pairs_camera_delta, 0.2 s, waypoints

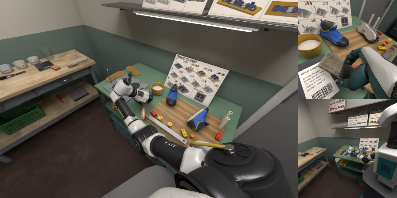R -28 -2 785, 6 35 94, 99 8 -10, 45, tips 16 15 125, 24 75 125, 6 76 125, -10 43 56, -22 42 51. Base. Head -30 45. Camera 670, 0 -70 -71

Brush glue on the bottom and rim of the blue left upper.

position x=+6 y=-15 z=+1 rotation rx=-3.1 ry=-2.8 rz=-9.2 grip=-15 thumb thumb_x=+2 thumb_y=+31 thumb_z=-8 index index_x=-2 index_y=-16 index_z=-3 middle middle_x=-1 middle_y=-14 middle_z=-4 ring ring_x=+0 ring_y=+0 ring_z=+0 little little_x=+0 little_y=+0 little_z=+0 | head pan=+0.1 tilt=+0.0
